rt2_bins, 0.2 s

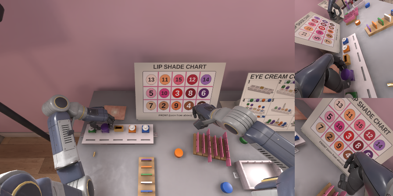R 403 -228 97, 0 1 -100, 98 20 0, 9, tips 17 30 106, 18 64 108, 7 43 74, -10 40 66, -21 39 60. L 394 207 57, 0 0 -100, -31 95 0, 34, tips 16 -22 124, 24 -72 126, 6 -71 125, -9 -41 57, -22 -41 52. Base. Head 0 53. Camera 107 -1 662, 60 0 -80, 0 -100 0

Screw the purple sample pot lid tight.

0 128 128 128 128 128 128 232 128 128 128 128 128 128 128 128 128 128 128 128 128 128 128 128 128 128 128 128 188 145 128 130 128 128 127 128 128 127 128 128 128 128 128 128 128 128 128 128 128 128
